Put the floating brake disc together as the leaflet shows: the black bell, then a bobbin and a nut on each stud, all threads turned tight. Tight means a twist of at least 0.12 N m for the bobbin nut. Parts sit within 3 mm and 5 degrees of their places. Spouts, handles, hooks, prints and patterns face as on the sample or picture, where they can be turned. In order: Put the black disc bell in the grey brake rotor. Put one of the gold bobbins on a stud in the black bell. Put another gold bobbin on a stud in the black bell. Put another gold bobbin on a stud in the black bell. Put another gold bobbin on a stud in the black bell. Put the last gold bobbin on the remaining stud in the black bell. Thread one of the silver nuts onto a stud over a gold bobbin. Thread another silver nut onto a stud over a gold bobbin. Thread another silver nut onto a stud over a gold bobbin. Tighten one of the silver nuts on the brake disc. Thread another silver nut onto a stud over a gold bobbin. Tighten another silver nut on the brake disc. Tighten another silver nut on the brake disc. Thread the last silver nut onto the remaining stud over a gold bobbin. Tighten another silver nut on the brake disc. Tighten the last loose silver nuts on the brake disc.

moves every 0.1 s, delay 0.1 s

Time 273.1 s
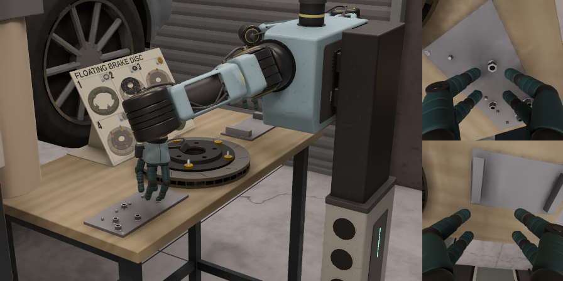C519 R541641738510599496541500591059t519463631i519538631m481537631r481463631e612577743 L467659607490599496543500410031t519524631i519476631m481477631r481523631e476586535

L501505500t500499500i500501500
L501510500t500493498i500511497m500510497r500490497
L501512500t500497500i500503500m500503500r500498500
L501510499t500491497i500515495m500514496r500486496
L501506499t500501500i500499500m500498501r500502501
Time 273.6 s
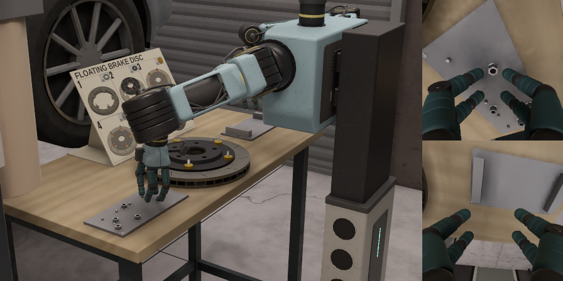C519 R541641738510599496541500591059t519463631i519538631m481537631r481463631e612577743 L467663607490599496543500410022t519520630i519481630m481482630r481518630e475588536

L501502499500500500500t500502501i500497501
Lr500506502
Lt500502501
hold
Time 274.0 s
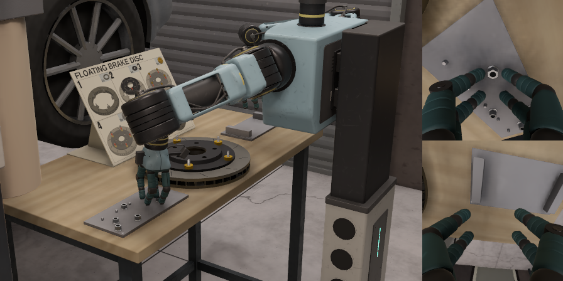C519 R541641738510599496541500591059t519463631i519538631m481537631r481463631e612577743 L467664607490599496543500410024t519520631i519480631m481480631r481520631e475588536

Lt500495500i500505500m500504500r500496500
L500500499500499500500
Lt500495500
L501500499t500495500i500505500m500504500r500496500
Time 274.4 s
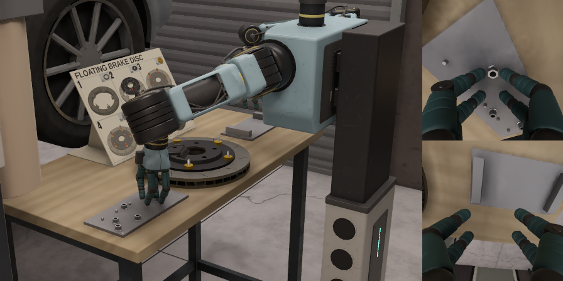C519 R541641738510599496541500591059t519463631i519538631m481537631r481463631e612577743 L467664607491599495543500410016t519516631i519484631m481483631r481516631e475588536

Lt500495500i500505500m500504500r500496500
Lt500495500i500505500
Lt500499500i500501500m500504501r500496501
L500500500500501500500t500494498i500509497m500507498r500493498
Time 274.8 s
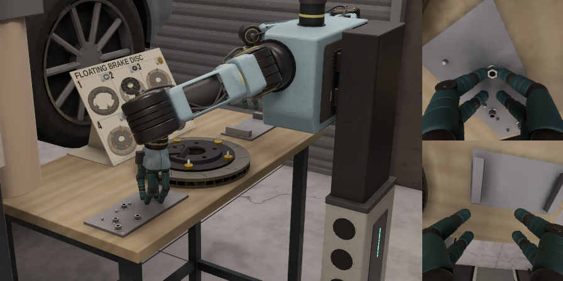C519 R541641738510599496541500591059t519463631i519538631m481537631r481463631e612577743 L467664607491599495544500410010t519513632i519486632m481487631r481513631e475588536

Lt500483491i500526486m500523488r500477488
L501495500t500474485i500538474m500534476r500466476
L502488501500499500500t500477487i500535477m500526481r500474481
L506475508500494500500t500479489i500534478m500524484r500476484
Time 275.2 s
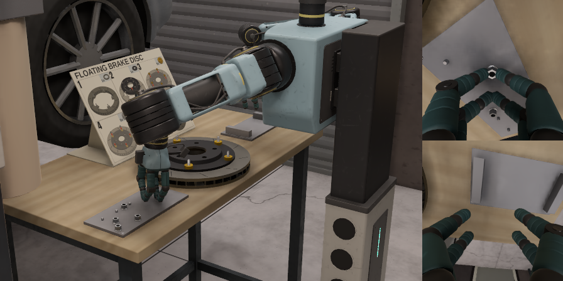C519 R541641738510599496541500591059t519463631i519538631m481537631r481463631e612577743 L467662607491599495543500410006t519510630i519488631m481495628r481505628e475588536

L511465518500487500500i500534479
L520460534500478500500i500534478e478503531
L527461547500469500500e470506551
L533470557500463500500e468511568
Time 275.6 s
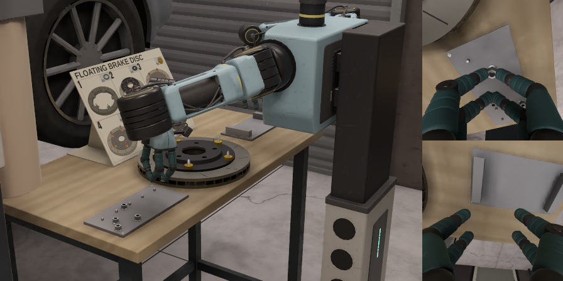C519 R541641738510599496541500591059t519463631i519538631m481537631r481463631e612577743 L473649618492599494564500423006t519510630i519488631m481495628r481505628e469588545

L537480561500460500500e474516578
L538490563500458500500e482516581
L539496564500458500500
L540499564501458500500e500511580
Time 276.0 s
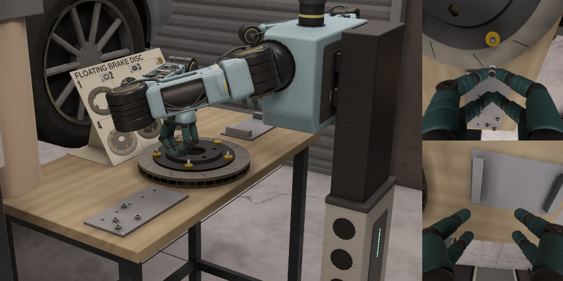C519 R541641738510599496541500591059t519463631i519538631m481537631r481463631e612577743 L486644640496599489593500463006t519510630i519488631m481495628r481505628e462594574

L540500565501458500500e507503578
L540500566501458500500e514501574
L539500567501458500500e521502570
L538500567502458500500
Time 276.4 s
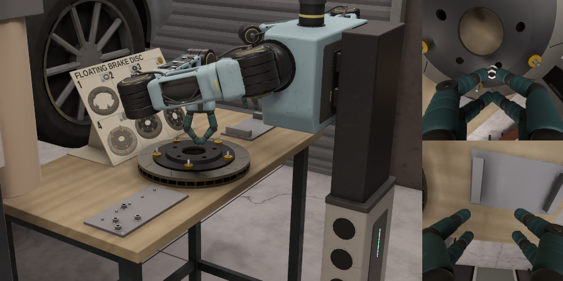C519 R541641738510599496541500591059t519463631i519538631m481537631r481463631e612577743 L501644664502599488599500514006t519510630i519488631m481495628r481505628e466595602

L536500565502460500500
L531501555502466500500
L524503542502474500500
L514507525502484501500
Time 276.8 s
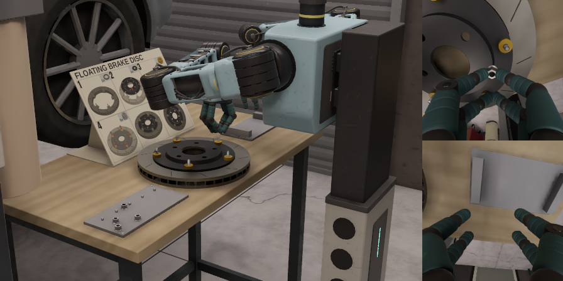C519 R542641738510599496541500591059t519463631i519538631m481537631r481463631e612577743 L513644685506599490584500555006t519510630i519488631m481495628r481505628e478596621

L505510512502491501500
L501508503
hold
hold
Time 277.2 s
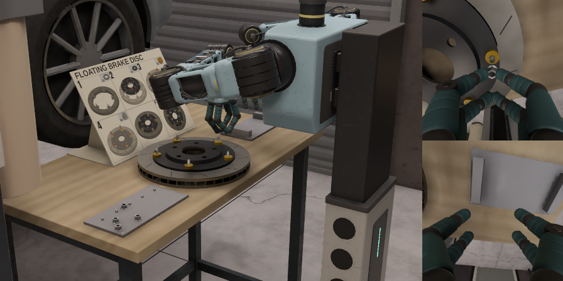C519 R541641738510599496541500591059t519463631i519538631m481537631r481463631e612577743 L514647688506599491579500561006t519510630i519488631m481495628r481505628e480597623

hold
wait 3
L499500498
hold
hold
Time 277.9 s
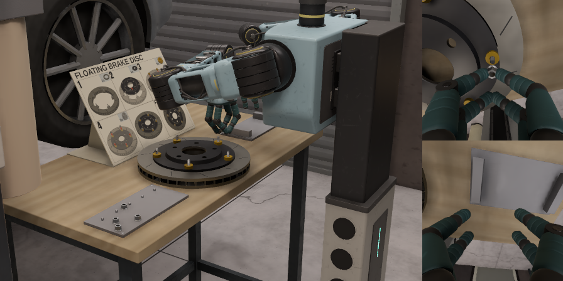C519 R541641738510599496541500591059t519463631i519538631m481537631r481463631e612577743 L514647688506599492579500561006t519510630i519488631m481495628r481505628e480598623

hold
L499503501t500480490i500535477
L498506503
L498507503
L499507501
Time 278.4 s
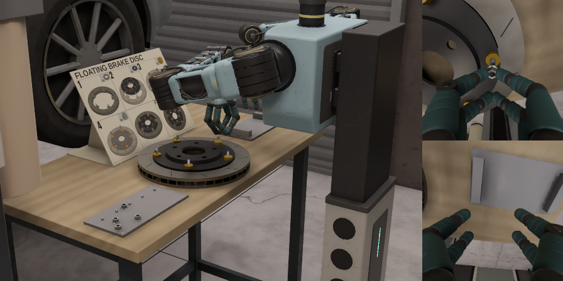C519 R541641738510599496541500591059t519463631i519538631m481537631r481463631e612577743 L514649689506599492579500561006t519510630i519488631m481495628r481505628e480598623

L500506500
L501505499
L501506499t500480490i500534478m500523485r500477485
L500506499
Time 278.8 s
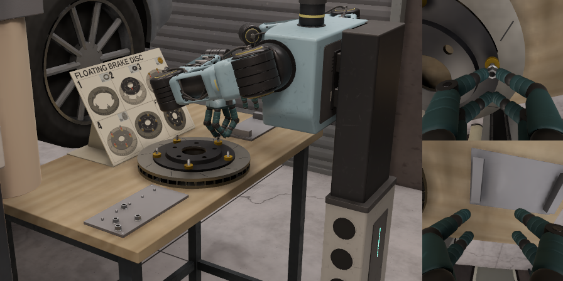C519 R541641738510599496541500591059t519463631i519538631m481537631r481463631e612577743 L513651690506599492579500561006t519511630i519488631m481495628r481505628e481599623

L500506499
L500506498
hold
Li500533479m500522486r500478486
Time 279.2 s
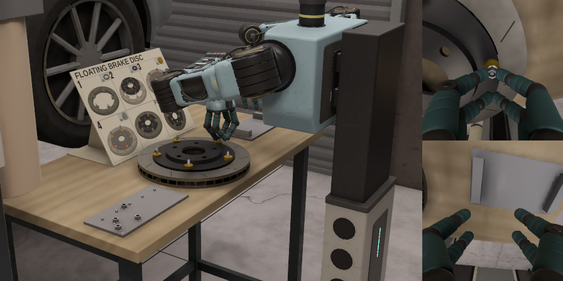C519 R541641738510599496541500591059t519463631i519538631m481537631r481463631e612577743 L513653690506599492579500561006t519511630i519488631m481495628r481505628e481600623

Li500533478
Lm500523485
hold
L500501498500502500500
L498501498500514500500
L496500497500529500500
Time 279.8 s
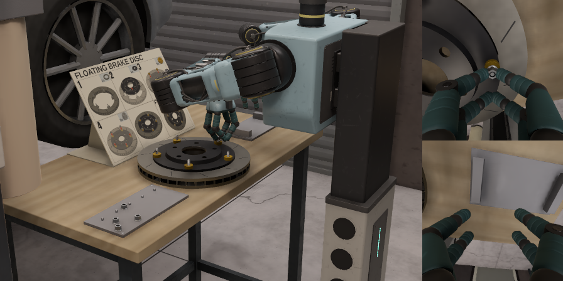C519 R541641738510599496541500591059t519463631i519538631m481537631r481463631e612577743 L513653690506600492580500559006t519511630i519488631m481495628r481505628e481600623

L493500496500545500500r500477485e498490503
L492500496500557500500e497487503
L490501498500563500500e498487504
L490501500499565500500e499489503
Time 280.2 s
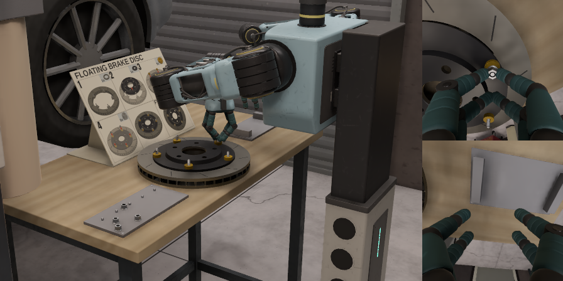C519 R542641738510599496541500591059t519463631i519538631m481537631r481463631e612577743 L511653689500600491600500507006t519511630i519488631m481495628r481505628e480596624

L491500502499566500500e499489503
L491500503500566500500e498490502
L493500505500566500500e498490501
L494500506500566500500e499492502
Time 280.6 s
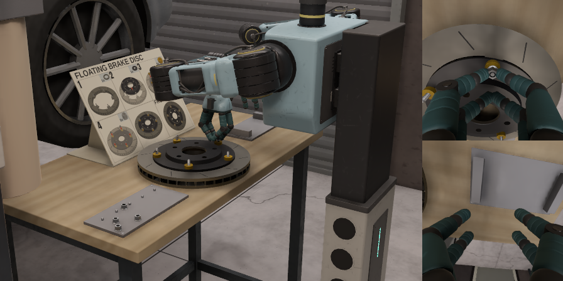C519 R541641738510599496541500591059t519463631i519538631m481537631r481463631e612577743 L507653690493600493573500432006t519511630i519489630m481495628r481505628e479592624

L496500508500566500500e499493501
L498501508500566500500e499491502
L500500508500566501500
L502500508500566501500
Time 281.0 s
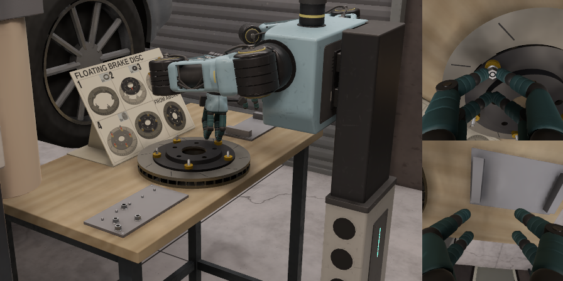C519 R541641738510599496541500591059t519463631i519538631m481537631r481463631e612577743 L506653693490600500500500400006t519511630i519489630m481495628r481505628e478589624

L504500508500566500500
L505500507500566500500
L507500505500565500500
L508500504501565500500e499497500
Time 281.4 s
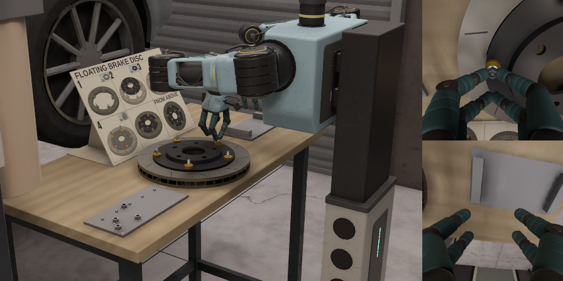C519 R541641738510599496541500591059t519463631i519538631m481537631r481463631e612577743 L507653696493600507427500432006t519511630i519489631m481495628r481505628e478588624

L509500502501566500500e499497500
L510500500500566500500e500496501
L510500498500566500500
L510500496500566500500
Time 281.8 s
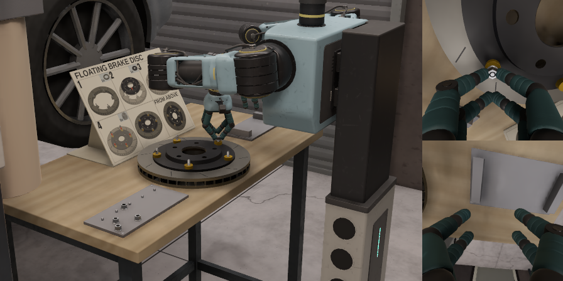C519 R542641738510599496541500591059t519463631i519538631m481537631r481463631e612577743 L511653698501600510400500507006t519511630i519489630m481495628r481505628e477587624

L509500494501566500500
L508500493501566500500
L506500491500566500500e502498503
L505500490500564500500
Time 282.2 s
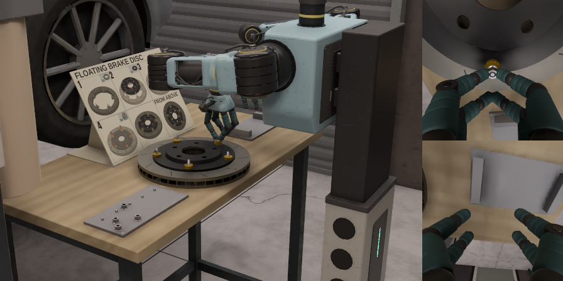C519 R541641738510599496541500591059t519463631i519538631m481537631r481463631e612577743 L514653696508599506437500578006t519511630i519489630m481495628r481505628e478587624

L503500491500554500500
L501500492501541500500
L501500495501525500500
hold
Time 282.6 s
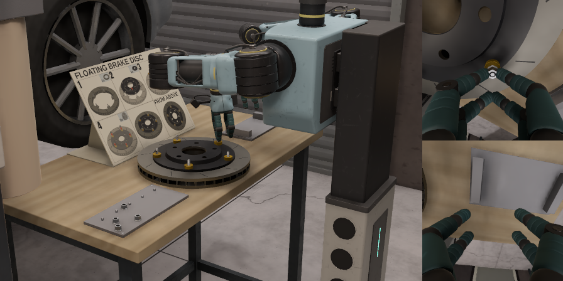C519 R542641738510599496541500591059t519463631i519538631m481537631r481463631e612577743 L515653693510599501495500600006t519511630i519489630m481495628r481505628e478587624

L500500498
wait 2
Lt500490496i500518492m500512494r500488494
L500499499500499500500t501500500i500501500m500499500r500499500
Lt500502500i500498500m500498500r500502500
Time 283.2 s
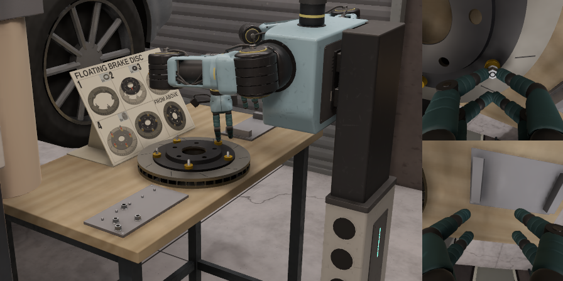C519 R542641738510599496541500591059t519463631i519538631m481537631r481463631e612577743 L515653693510599500501500600007t519512631i519488631m481495628r481505628e478587624

L500498498500500500500t500504500i500496500m500496500r500504500
L499494497500500500500t499507500i500493500m500492501r500509501
L498487493500497500500t500508500i500492500m500490502r500510502
L492480481500490500500t500505500i500495500m500490502r500510502
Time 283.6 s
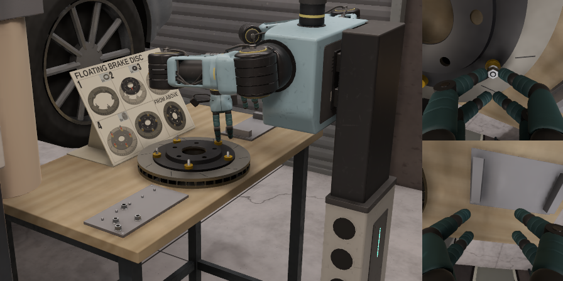C519 R541641738510599496541500591059t519463631i519538631m481537631r481463631e612577743 L515652693510599500500500600018t519517631i519483631m481489629r481511629e477586623

L485476466500483500500r500507502
L476481450500474500500m500496501r500505501e468486453
L470489439500468499500m500497501
L466496432499464499500
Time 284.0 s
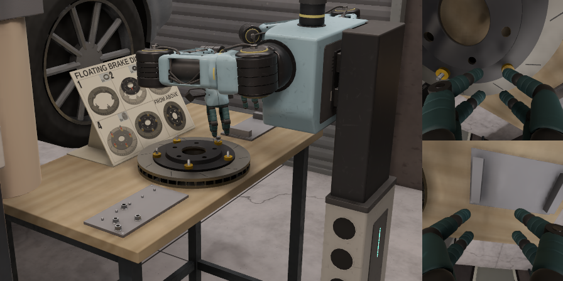C519 R541641738510599496541500591059t519463631i519538631m481537631r481463631e612577743 L508645681509600503477499597025t519521631i519480631m481481631r481519631e466582608

L466499430499463499500
L465500429499462500500
L465500428499462500500e494494416
L464500428499462500500
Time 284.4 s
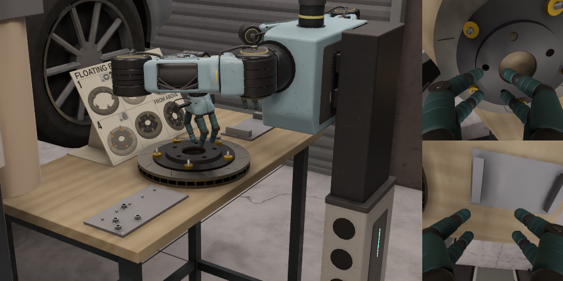C519 R541641738510599496541500591059t519463631i519538631m481537631r481463631e612577743 L495645656508599508436499577025t519521631i519480631m481480631r481520631e459581579

L464500427499462499500
L463500427498462499500
L462500426498462499500
L462500426498462500500
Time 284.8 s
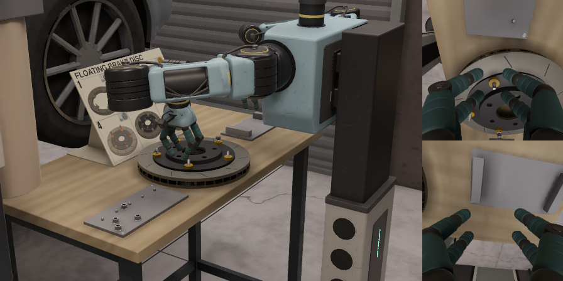C519 R541641738510599496541500591059t519463631i519538631m481537631r481463631e612577743 L482644631505599511408500539025t519521631i519480631m481480631r481520631e467580547

L462501426499462500500
L463507425499462500500
L464515427499463500500
L468527435498468501500
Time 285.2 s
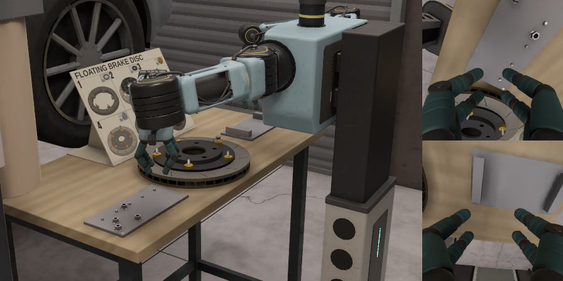C519 R541641738510599496541500591059t519463631i519538631m481537631r481463631e612577743 L468646605500599512400501494025t519521631i519480631m481480631r481520631e487578523

L474535447498475501500
L484533466499484501500
L492525482499491501500
L498514492
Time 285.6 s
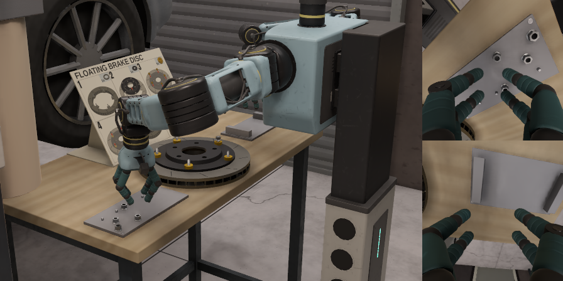C519 R541641738510599496541500591059t519463631i519538631m481537631r481463631e612577743 L459657589497599511406501466025t519521631i519480631m481480631r481520631e494578519

hold
L501501499500500500500
hold
hold
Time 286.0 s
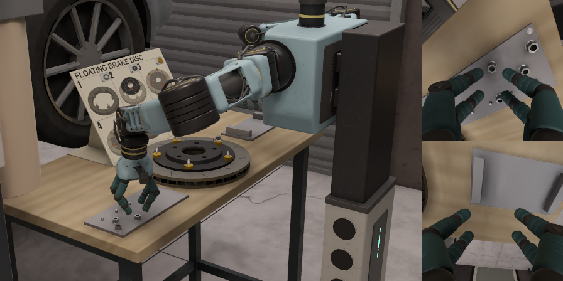C519 R541641738510599496541500591059t519463631i519538631m481537631r481463631e612577743 L459659588496599510407500464025t519521631i519480631m481480631r481520631e494578519

L500505500
L501511500
L501513500
L501510500
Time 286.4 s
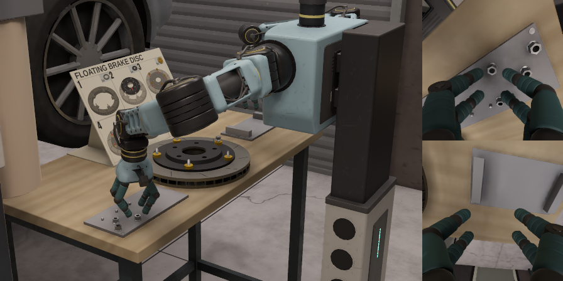C519 R541641738510599496541500591059t519463631i519538631m481537631r481463631e612577743 L459663588497599510407500464025t519521631i519480631m481480631r481520631e493578519

L501505500
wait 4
L501500500
L501500501
hold
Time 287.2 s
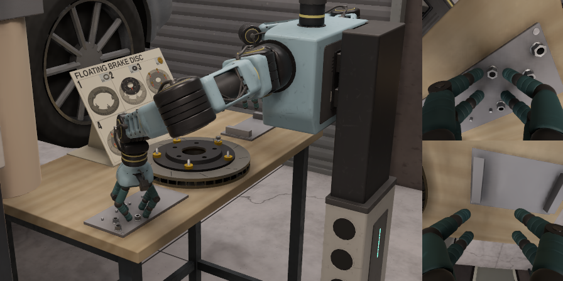C519 R541641738510599496541500591059t519463631i519538631m481537631r481463631e612577743 L459664588497599510407500464025t519521631i519480631m481480631r481520631e492578520

Lt499500500i500499500
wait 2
Lt500495500i500504500m500505500r500495500
L501501499500499500500
Lm500505500
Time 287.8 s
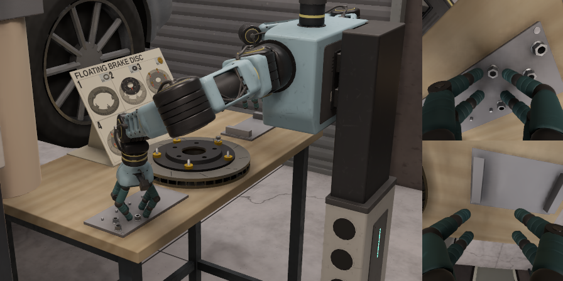C519 R541641738510599496541500591059t519463631i519538631m481537631r481463631e612577743 L459664588496599510407500464020t518518631i519481631m481482631r481517631e492578520

Lt500496500i500505500m500505500r500495500
Lt500496500m500505500r500496500
L501500499500501500500t500496500i500504500m500505500r500496500
Lt500496500i500504500r500496500
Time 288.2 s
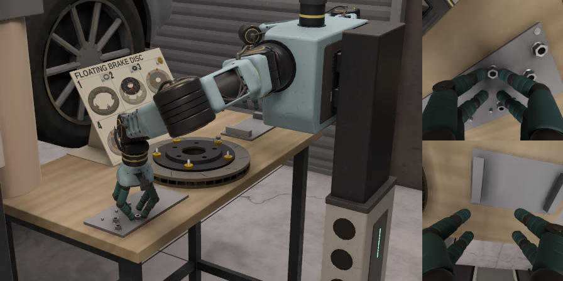C519 R541641738510599496541500591059t519463631i519538631m481537631r481463631e612577743 L459664588496599509407500464012t518514631i519485631m481488631r481513631e492578520

L501499500t500498500i500502500m500501500r500499500
L501494500t500489495i500518492m500517492r500483492
L501486502500498500500t500479488i500532480m500531479r500470480
L501473511500489500500t500476485i500537474m500534474r500466475
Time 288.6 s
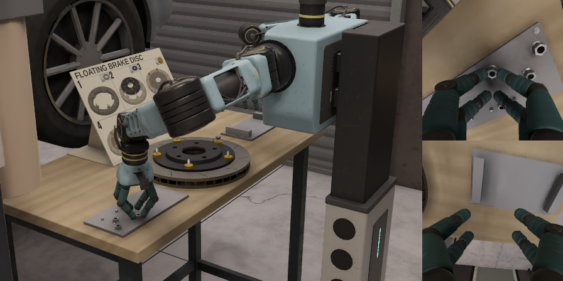C519 R541641738510599496541500591059t519463631i519538631m481537631r481463631e612577743 L459662588497599509407500464007t518511630i519488631m481495629r481506628e492578520

L502461522500476500500t500479488i500534478m500528480r500473481
L503457538500460501500t501478488i500535476m500529479r500472480
L504461550500446500500t501477487i500537474m500531477r500470478
L505473557500437500500e449503542
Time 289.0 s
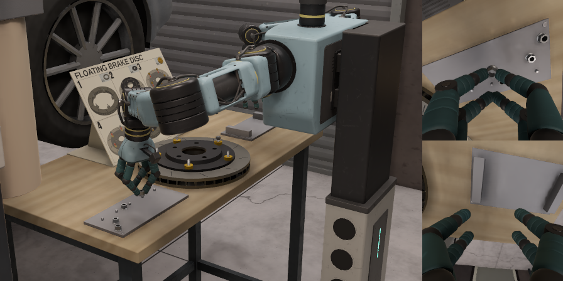C519 R541641738510599496541500591059t519463631i519538631m481537631r481463631e612577743 L460648600492599507431500428006t519510629i519488630m481496628r481505628e486579524

L507484559501434500500t500477487e446500555
L509493559500433501500
L512497558500432501500
L515499558501432500500
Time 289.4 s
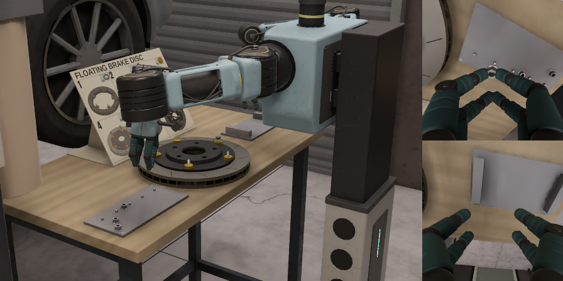C519 R541641738510599496541500591059t519463631i519538631m481537631r481463631e612577743 L462644621490599498506499400006t519510629i519488630m481496628r481505628e467579546

L517500559502432500500e473503571
Re499500500 L519500560501432500500
L520500561501431501500e489507574
L521499564501431501500e496509571
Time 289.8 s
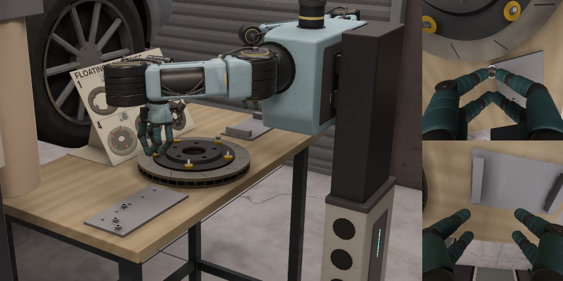C519 R541640738510599496541500591059t519463631i519538631m481537631r481463631e612577743 L469644643494599491578499438006t519510629i519488630m481496628r481505628e460580573

L522501565501432500500e503511569
L522500566502432500500
L522499568502432501500
L522500570502432501500
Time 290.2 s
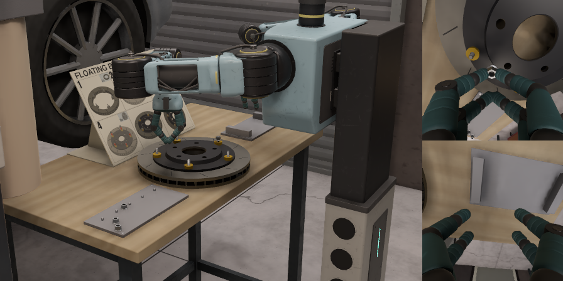C519 R541641738510599496541500591059t519463631i519538631m481537631r481463631e612577743 L477644667502599488598500518006t519510629i519488630m481496628r481505628e462583598

L521500570501434501500e527506562
L517501562502442500500t500478488i501537474m500530478e527503553
L513502550502454500500
L507507531502470500500
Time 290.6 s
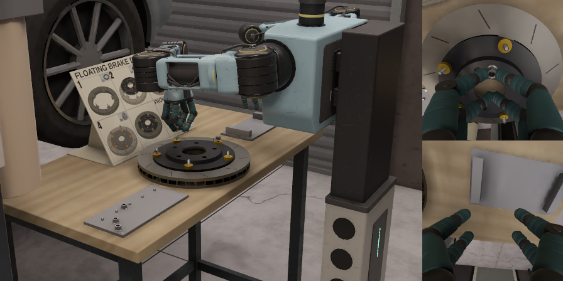C519 R542641738510599496541500591059t519463631i519538631m481537631r481463631e612577743 L484644690509599492562501579006t519510629i519488630m481496628r481505628e472585617

L503510514502484501500
hold
L500504500
L500501499
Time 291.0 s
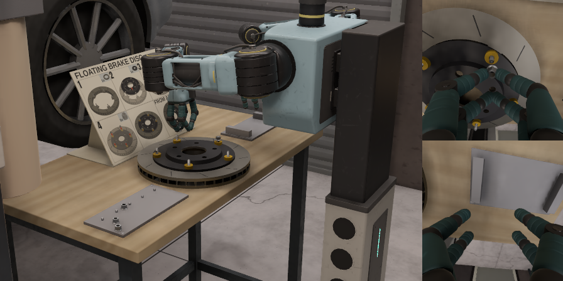C519 R541641738510599496541500591059t519463631i519538631m481537631r481463631e612577743 L485647694509599494550500586006t519510629i519488630m481495628r481505628e474586620

L500500499
hold
Li501537473
hold
L500499498
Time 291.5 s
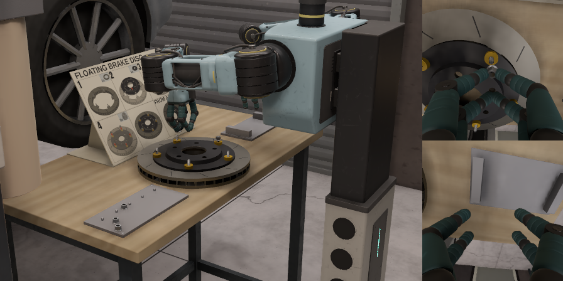C519 R541641738510599496541500591059t519463631i519538631m481537631r481463631e612577743 L485647694509599495550500586006t519510629i519488630m481495628r481505628e474586620

L500499497
Li501537473
L500499498i501537473
Li501537473
Li501537473
Lt499478488i501537473
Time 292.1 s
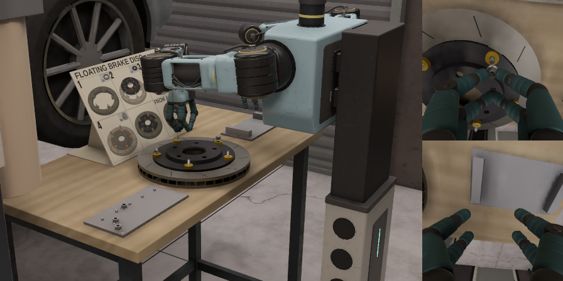C519 R541641738510599496541500591059t519463631i519538631m481537631r481463631e612577743 L484647694509599495550500586006t519510629i519488630m481495628r481505628e474586620

L499501499i501537473
L497505500i502537473
L496507501i502537472
L498508500i502537472
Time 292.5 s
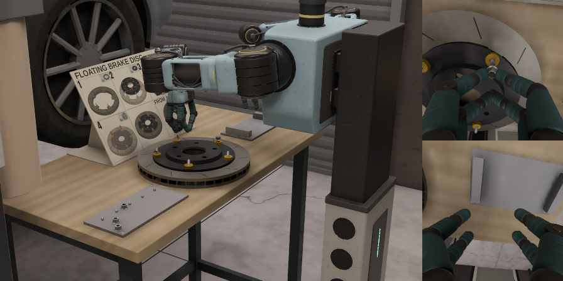C519 R541641738510599496541500591059t519463631i519538631m481537631r481463631e612577743 L483649694509599495550500586006t518510629i519488630m481495628r481505628e475587620

L499507499i501537473
L500506499t501478488i501537473m500530477
L500505499i501537473
L500506499i501537473
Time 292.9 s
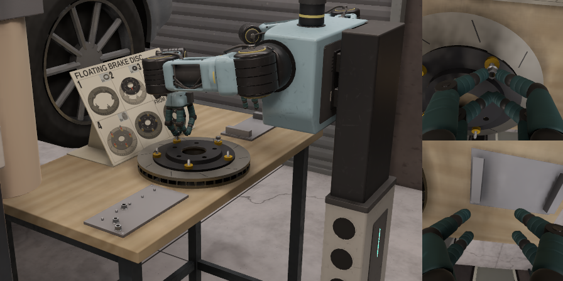C519 R541641738510599496541500591059t519463631i519538631m481537631r481463631e612577743 L483651694509599495550500586006t518510629i519488630m481496628r481505628e475588621

L501506499i501537473
L501506499i501537473
L501504498i501537473
Li501537473
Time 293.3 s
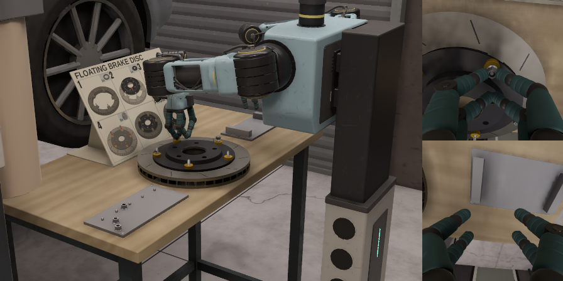C519 R541641738510599496541500591059t519463631i519538631m481537631r481463631e612577743 L483653694509599495550500586006t519510629i519488630m481496628r481505628e476589621

L501501498i501537473
Li501537473
Li501537473
Li502537473
L500501498500508500500i502537473
L498500496500521500500i502537473
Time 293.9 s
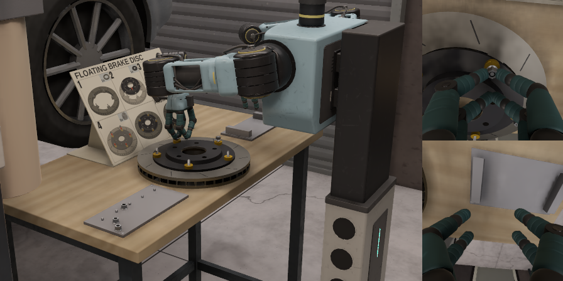C519 R541641738510599496541500591059t519463631i519538631m481537631r481463631e612577743 L483653694508600495552500585006t519510629i519488630m481496628r481505628e476589621

L496500494500537500500i502537473
L494500493500551500500i502537473e501497503
L492501494500561500500i502537473e501494503
L491500495500565500500i502537473
